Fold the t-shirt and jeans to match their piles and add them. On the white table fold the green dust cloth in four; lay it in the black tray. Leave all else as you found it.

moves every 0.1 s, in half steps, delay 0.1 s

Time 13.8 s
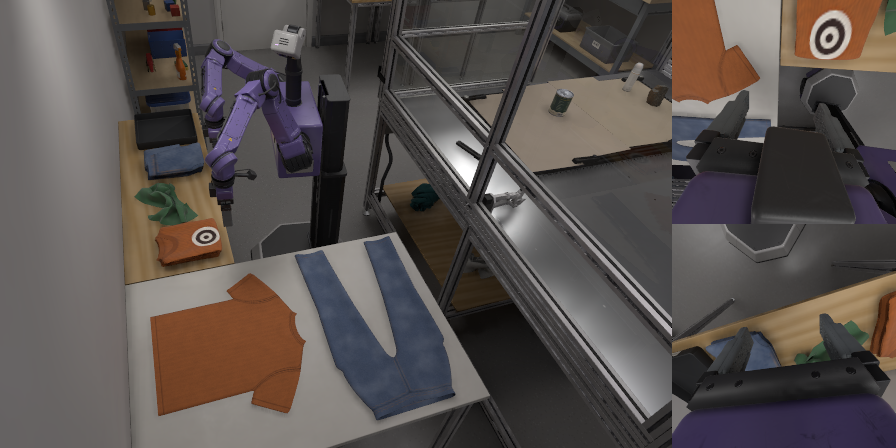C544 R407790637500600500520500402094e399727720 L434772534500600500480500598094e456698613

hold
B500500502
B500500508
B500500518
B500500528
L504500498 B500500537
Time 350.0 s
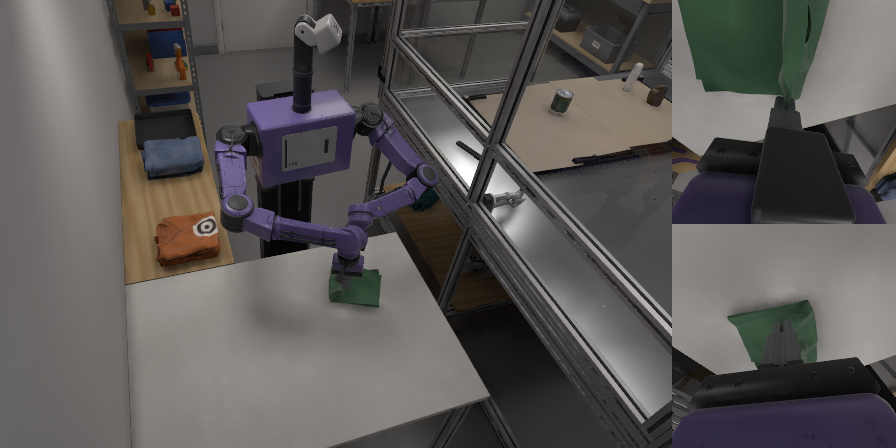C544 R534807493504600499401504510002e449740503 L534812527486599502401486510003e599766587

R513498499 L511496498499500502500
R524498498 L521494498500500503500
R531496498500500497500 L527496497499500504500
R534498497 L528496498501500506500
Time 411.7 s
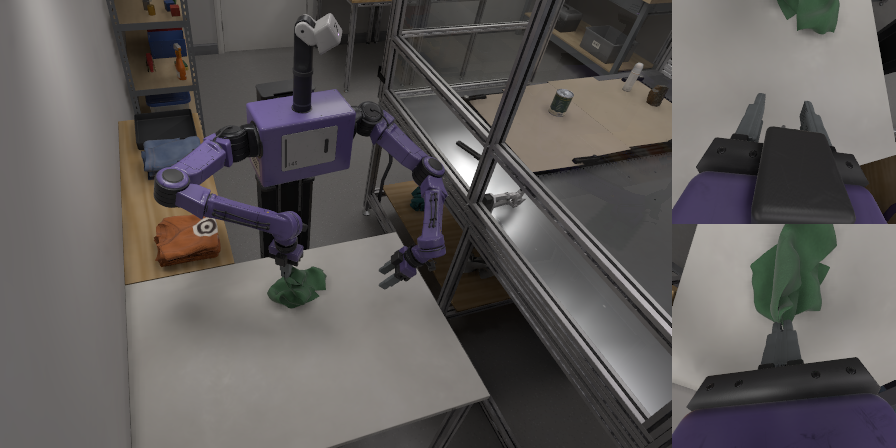C544 R485799496500600500593500463002e404724508 L563803500443582503505500600052e602755582

R480520500500540500500e485520507
R480520500500540500500
R481520499500540500500
R481522499500540500500
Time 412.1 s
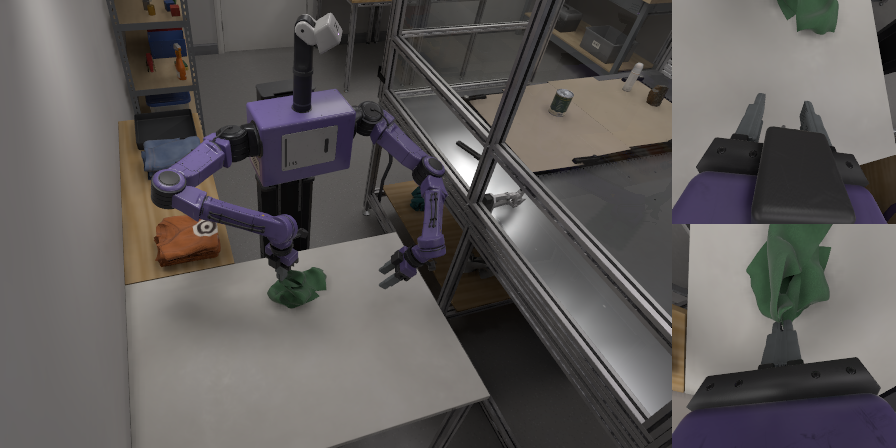C544 R481802496500600500582500442002e401727510 L563803500443582503505500600052e602754582

R481520499500540500500
R483518500500540500500 L500500500
R483518500500540500500
R483518500500540500500
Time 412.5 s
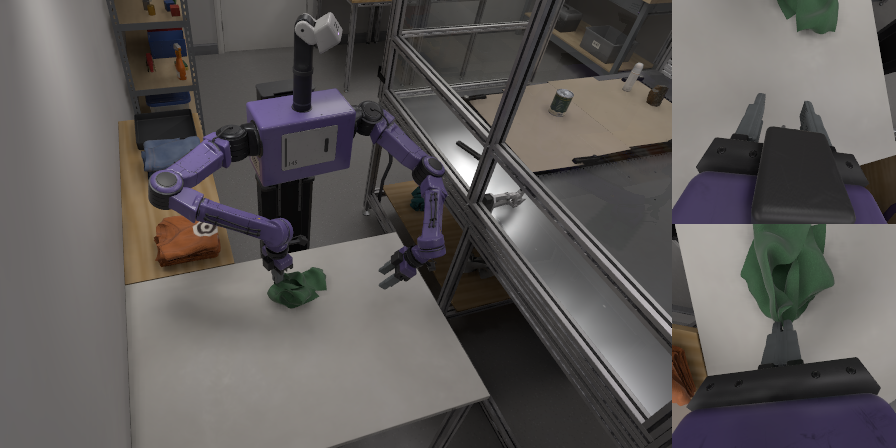C544 R478806496500600500564500423002e398730511 L563804500443582503505500600052e602754582

R486518499500538500500
R490512500500528500500
hold
hold
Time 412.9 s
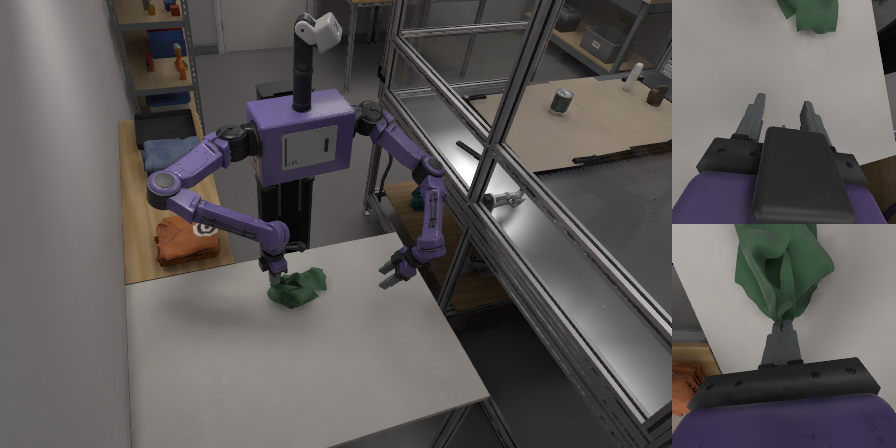C544 R476808495501600500549500413002e396731512 L563804500443582503505500600052e602754582

R500500500
hold
L496500499500500500497
R494500501500504500500 L476502502499496492500e503506502
R488500499500510500500 L452502505500492483500e503504502
R483500500500514500500 L434504509502488474500e501500498
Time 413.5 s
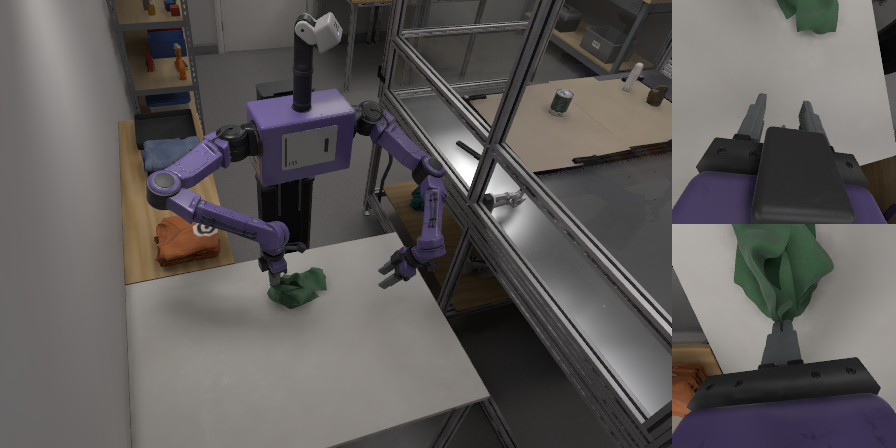C544 R476808495500600500548500412002e396731512 L562804500443582503504500600049e602754582

R483498500500514500500 L429504510501486471500
R482500502500514500500 L429510510501486471500
R483500500500514500500 L431512510500486473500
R483500500502516501500 L431514510500486473497
